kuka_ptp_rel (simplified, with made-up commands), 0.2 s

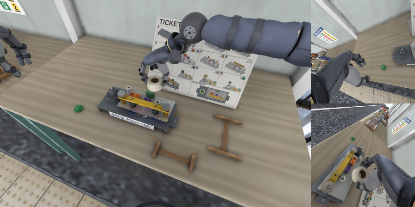R joints 101 29 -98 93 104 -50 -9, 552 -3 1003, -1 0 -100, 34 94 0, 49, tips 16 13 124, 24 77 126, 6 77 126, -10 43 56, -22 42 51. L joints 115 80 -86 121 80 -89 50, 470 351 1132, 0 0 -100, -98 -18 0, 36, tips 15 -21 124, 24 -72 125, 6 -72 125, -10 -40 66, -21 -39 60. Torso joints 666. Base. Head 0 50. Camera 138 -11 1374, 64 1 -77, 0 -100 -1

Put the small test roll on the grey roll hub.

R: PTP_REL {A1 1.10, A2 -7.56, A3 -0.42, A4 -5.29, A5 -0.24, A6 0.47, A7 3.24}
R: GRIP(34.3)
L: PTP_REL {A1 0.11, A2 -0.05, A3 0.07, A4 -0.07, A5 0.10, A6 -0.14, A7 -0.04}
L: GRIP(36.2)
SET_torso({t1 -1.0})
SET_base({forward 0.2, left 0.0, turn_left -0.05})
